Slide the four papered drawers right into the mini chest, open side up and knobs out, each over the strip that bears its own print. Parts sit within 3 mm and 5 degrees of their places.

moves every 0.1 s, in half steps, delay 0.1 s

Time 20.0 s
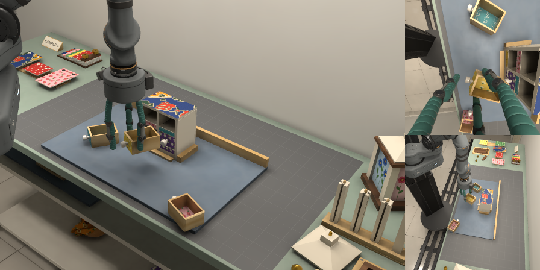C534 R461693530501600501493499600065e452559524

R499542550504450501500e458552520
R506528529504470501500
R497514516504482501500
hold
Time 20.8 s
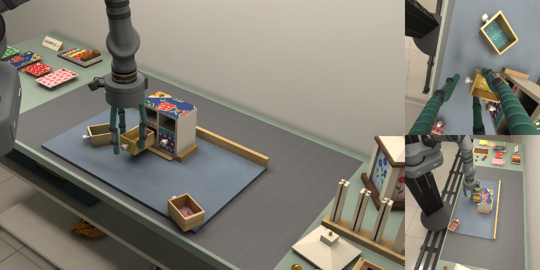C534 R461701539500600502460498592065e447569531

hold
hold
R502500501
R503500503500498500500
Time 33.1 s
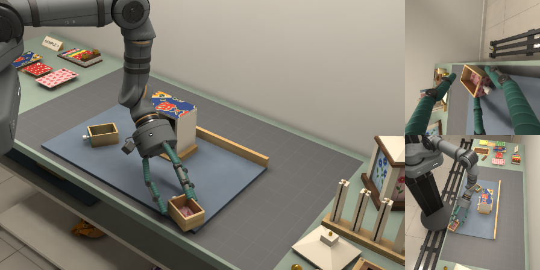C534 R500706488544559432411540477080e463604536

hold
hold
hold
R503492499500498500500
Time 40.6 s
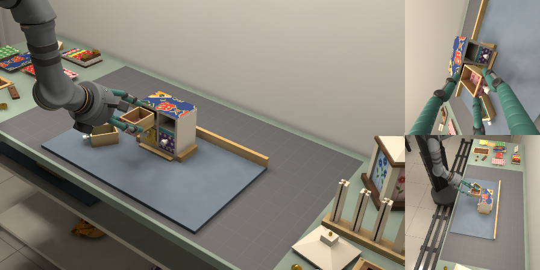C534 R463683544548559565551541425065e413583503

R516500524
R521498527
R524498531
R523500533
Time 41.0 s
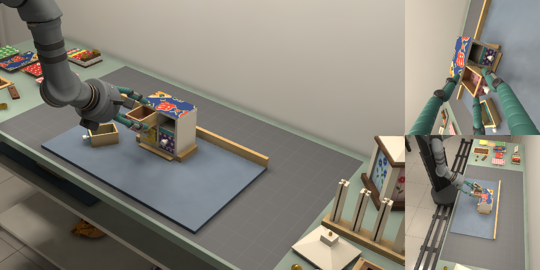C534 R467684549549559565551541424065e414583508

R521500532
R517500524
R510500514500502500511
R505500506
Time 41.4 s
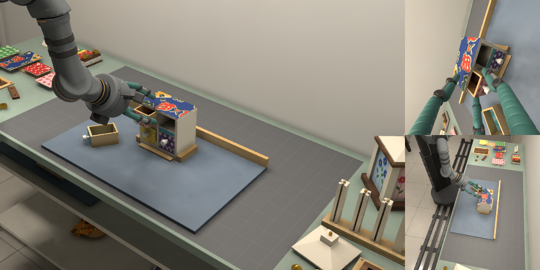C534 R472684555549559565551541424065e416584514

hold
hold
hold
R495498494
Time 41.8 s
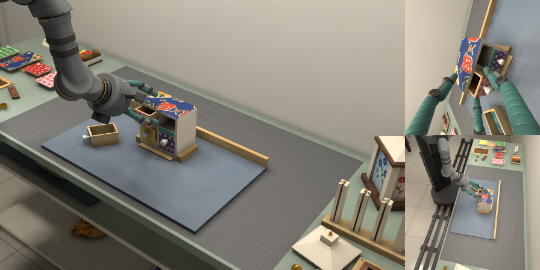C534 R472684556549559564551541424076e416584514

R488498486
R472496475
R458498472
R450500480
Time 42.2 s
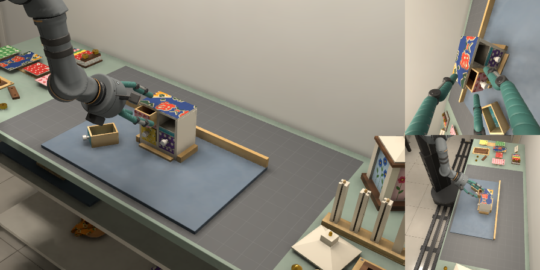C534 R468683552549559564550541424077e415583512

R447502496
R460502513
R480502523
R501500530
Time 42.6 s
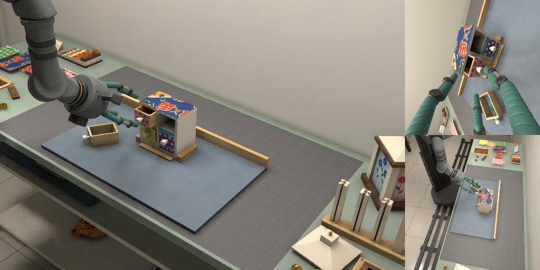C534 R459683552549559564551541424077e413581509

R514500530
R519500527
R516500522
R510500514
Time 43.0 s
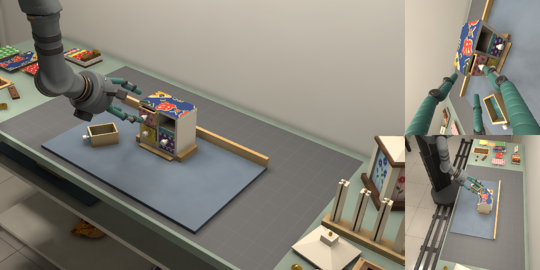C534 R462683558549559564551541424077e414582514

R506500506
hold
hold
hold
R493500496
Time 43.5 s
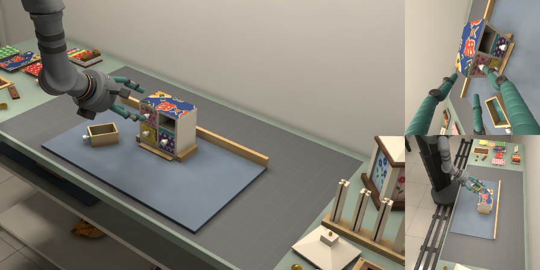C534 R463683559549559564551541424077e414582516

R484500491500502500500
R464502480500508500500
R443504476501516498510
R419512479501526498500
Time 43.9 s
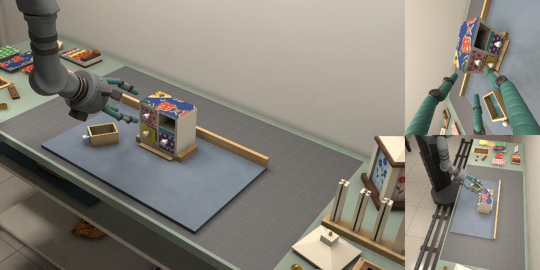C534 R457684556552559562547541422077e413581514

R402520486501536498500
R398530499501542498500
R402538511501544498500
R421540517501538498500e454582532
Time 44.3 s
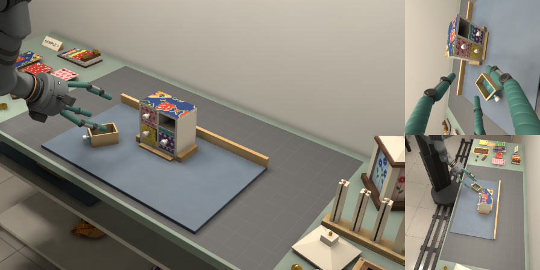C534 R437688555568557546525541412087e406588511

R441538519501532498500e453570550
R465528516501520498500
R484518510500510500500
R497510503
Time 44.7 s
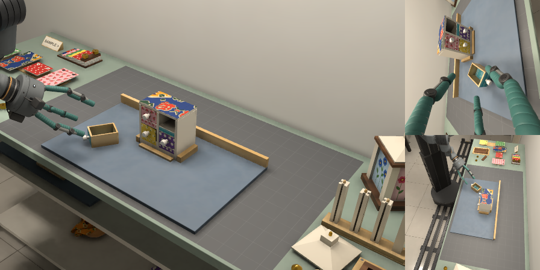C534 R426695558577556532508541409087e397603519

hold
hold
hold
R500500500500502500500
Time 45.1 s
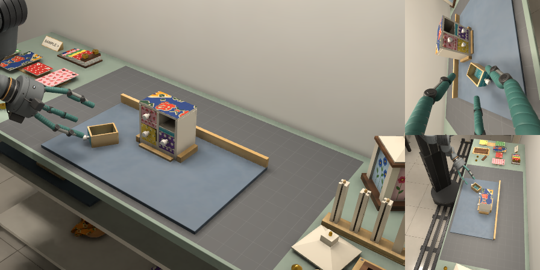C534 R426695559577556531507541409087e397604521

hold
hold
hold
R504504501
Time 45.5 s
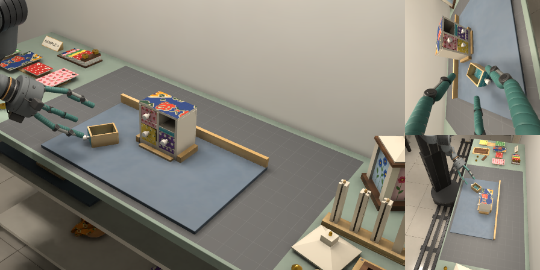C534 R426695559577556530506541409087e397604521

R509508505
R516520509502502501500
R524530512502504501500
R528534511502504501500
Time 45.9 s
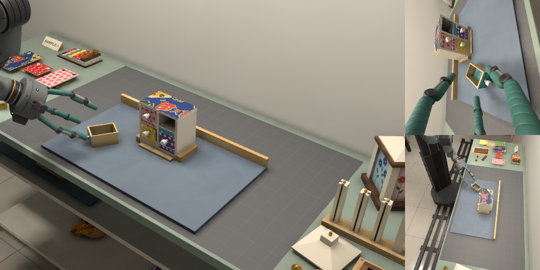C534 R429698560577556530506542409087e398605524

R526532512
R522528509500502500500
R517522507
R511514504
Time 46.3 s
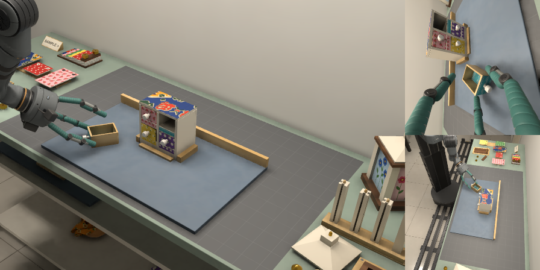C534 R434705562578555530504542410087e399610532

R504508499
R501504498
R500502500
hold
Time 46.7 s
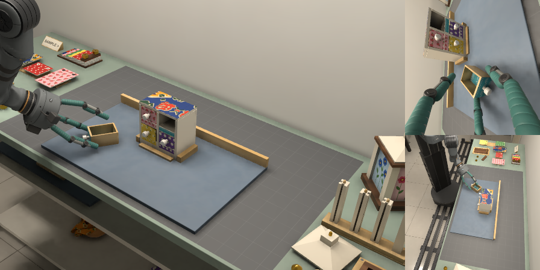C534 R435707562578556529504542409087e400611533

hold
R500500500500500500474
hold
hold
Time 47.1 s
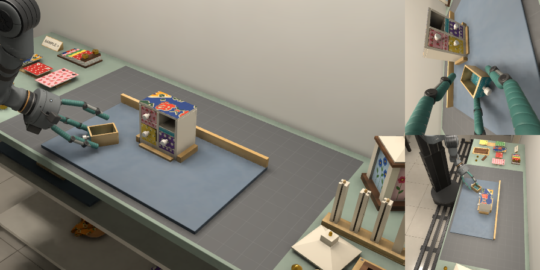C534 R435707562578556529504542409083e400611533

hold
hold
hold
hold
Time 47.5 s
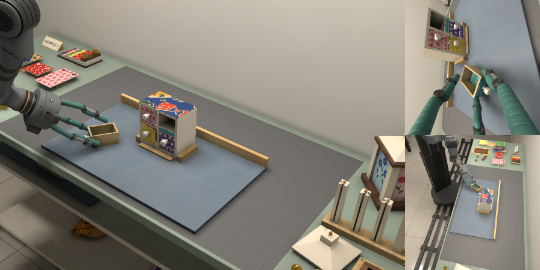C534 R435707562578556529504542409066e400611533

hold
R500500500500500500490
hold
R500498500
R497494495
R497490489
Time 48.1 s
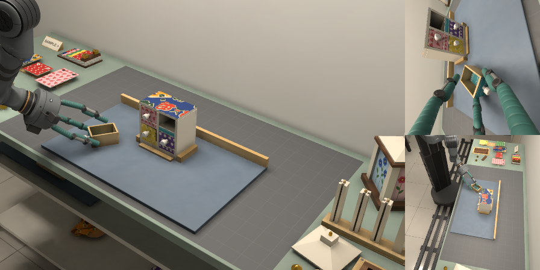C534 R435707562578556529504542409065e400611533

R498476472500496500500
R501460456500490500500
R515448440500482500500
R533444429500476500500
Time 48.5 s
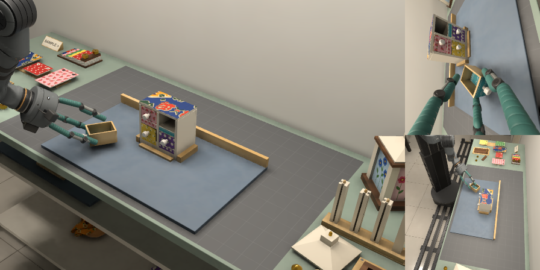C534 R435702557577556531506542409065e400606524

R554448429502470501500
R571454434503468499500
R583462442501468498500
R592468449498470499500
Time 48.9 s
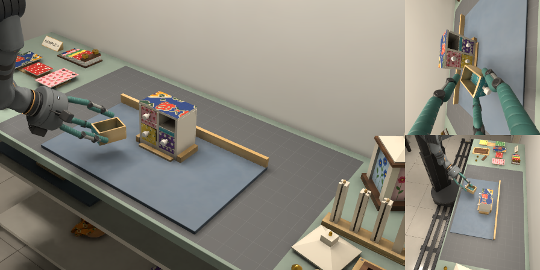C534 R445691543569555546525542413065e403591502

R599474460498472499500
R597478472498472499500
R586484487501476498500
R570488497501482498500
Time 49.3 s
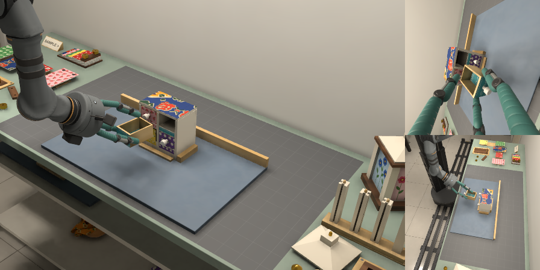C534 R465685534556556560543542420065e410586497

R544492506501488498500
R523496507
R509498505
R501498503501500498500
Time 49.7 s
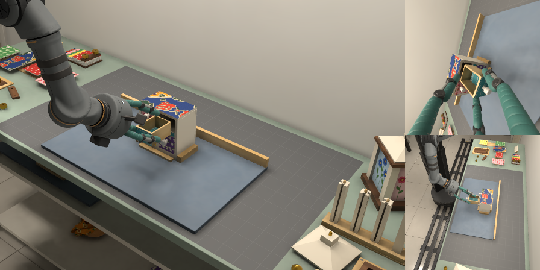C534 R476684533550556566552542425065e414590497

R499500502
hold
hold
hold
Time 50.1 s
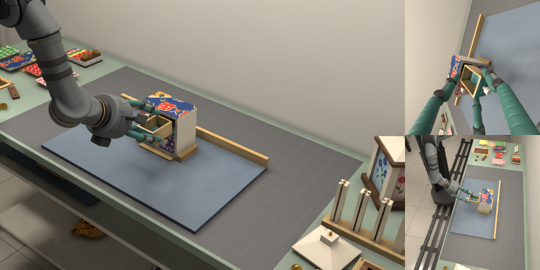C534 R476684534550556566552542425065e414590497

R501500503
R505502506
R507502511
R510502516499502502500
R513502519
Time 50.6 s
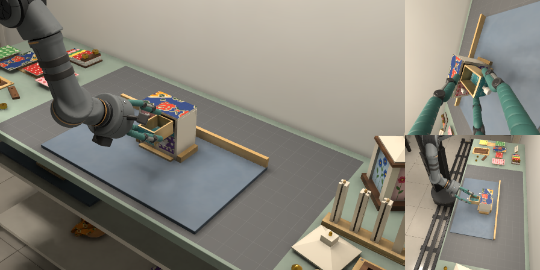C534 R477684535550556566552542425065e415590498

R518500522500500500500
R521500527
R522500530
R523500533
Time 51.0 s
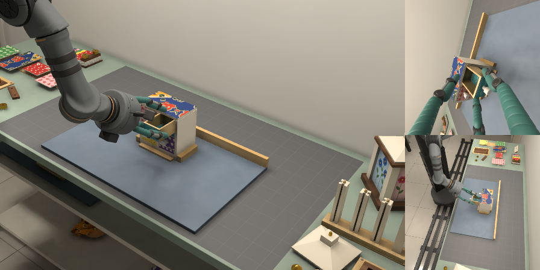C534 R481684539550556566551542425065e416591502

R522498530
R518498522
R510500514500500500511
hold
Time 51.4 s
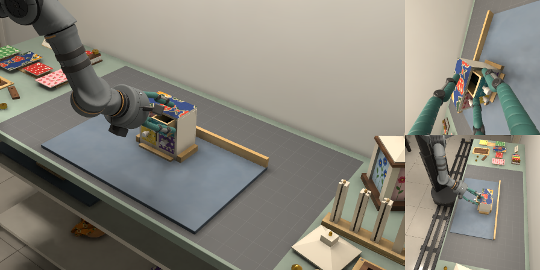C534 R485684546550556566551542425065e418592507

hold
hold
hold
R497500495
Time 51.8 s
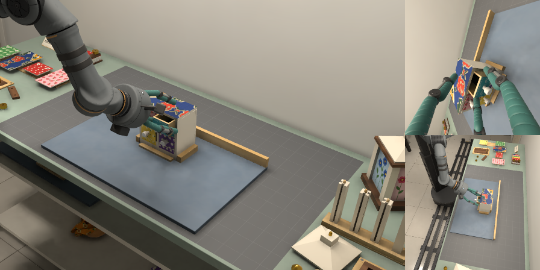C534 R486684546550556566551542425077e418593508

R492498487
R486496472
R481496460
R488496450
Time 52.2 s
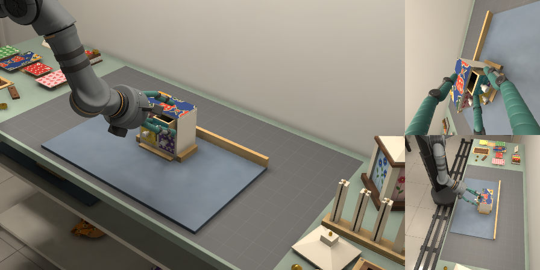C534 R484684544550556566551542425077e418592506

R502498448
R514500456
R522500471
R524500491
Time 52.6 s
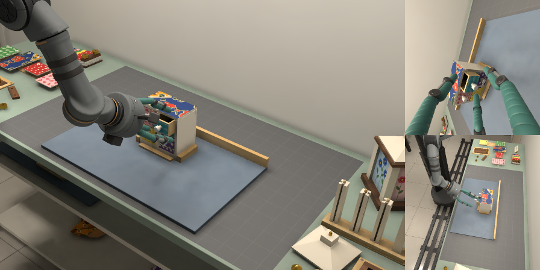C534 R484683533550556566551542425077e416592498

R521500507
R521500519
R520500523
R517500524
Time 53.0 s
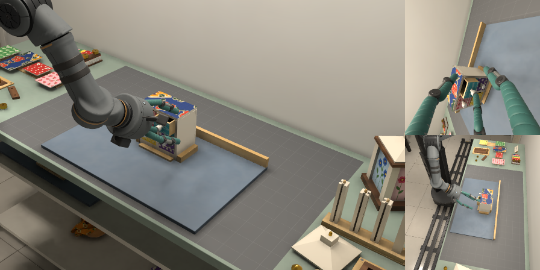C534 R488683533550556566551542425077e418595498

R514500517
R509500511
hold
hold
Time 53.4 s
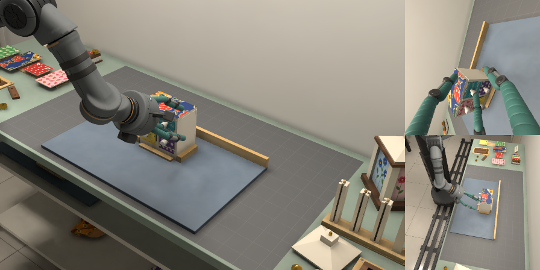C534 R491684537550556566551542425077e419596501

hold
R499500497
R494500494
R485498483
R473496473
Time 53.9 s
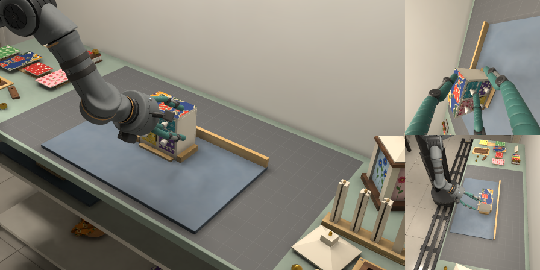C534 R491684537550556566551542425077e419596501

R456490467
R444484472
R441480479
R447482488
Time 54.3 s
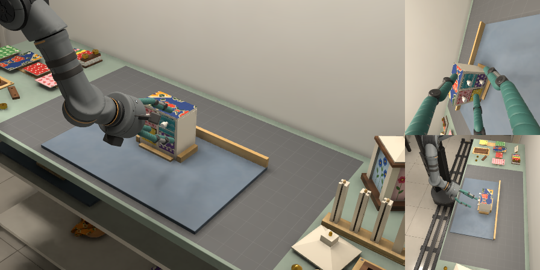C534 R482681531551556565551542425077e415590496

R462488494
R480494498
hold
R498500499
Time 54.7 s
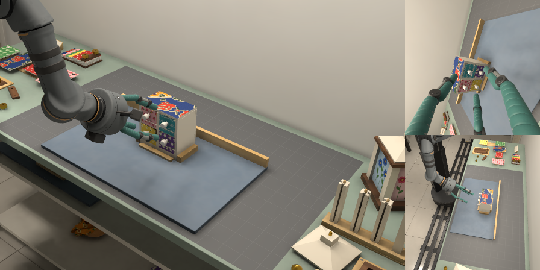C534 R474678529551556566551542425077e412584494

hold
hold
hold
hold
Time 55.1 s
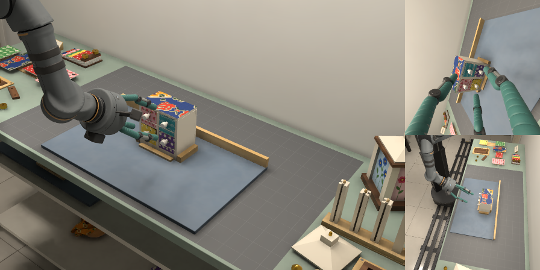C534 R474678529550556566551542425077e412584493

hold
hold
hold
hold
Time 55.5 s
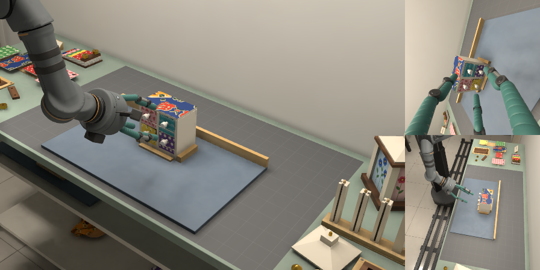C534 R474678529550556566551542425077e412584494

hold
hold
hold
hold
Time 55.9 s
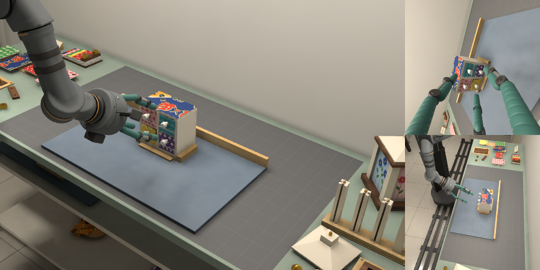C534 R474678529550556566551542425077e412584493

done
